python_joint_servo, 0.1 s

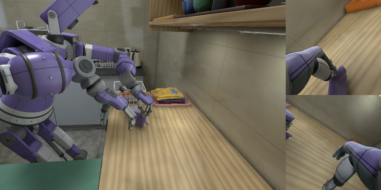R joints 83 96 -56 140 63 -65 56, 395 -310 203, 0 0 -100, 100 -5 0, 83, tips 15 -2 124, 21 95 125, 4 96 126, -12 96 122. L joints 108 22 -101 104 42 -66 78, 513 -40 83, 0 0 -100, -95 31 0, 0, tips 12 -45 123, 21 -44 124, 3 -53 128, -13 -47 122. Torso joints 427. Base. Camera 451 -825 528, 6 92 -38, 100 -5 4
right.servo_j([1.454, 1.669, -0.986, 2.451, 1.097, -1.132, 0.971])
right.gripper.move(0.083)
right.move_thumb(0.015, -0.002, 0.124)
right.move_index(0.021, 0.095, 0.125)
right.move_middle(0.004, 0.096, 0.126)
right.move_ring(-0.012, 0.096, 0.122)
left.servo_j([1.887, 0.387, -1.762, 1.822, 0.735, -1.157, 1.353])
left.gripper.move(0.000)
left.move_thumb(0.012, -0.045, 0.123)
left.move_index(0.021, -0.044, 0.124)
left.move_middle(0.003, -0.053, 0.128)
left.move_ring(-0.013, -0.047, 0.122)
torso.move(0.427)
base.move(0.000, 0.000, 0.000)

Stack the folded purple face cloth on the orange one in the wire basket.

right.servo_j([1.454, 1.669, -0.986, 2.451, 1.097, -1.130, 0.971])
right.move_index(0.021, 0.096, 0.125)
right.move_ring(-0.012, 0.096, 0.121)
left.servo_j([1.871, 0.367, -1.766, 1.786, 0.727, -1.138, 1.341])
left.move_thumb(0.021, -0.082, 0.100)
left.move_index(0.018, -0.024, 0.111)
left.move_middle(0.005, -0.036, 0.118)
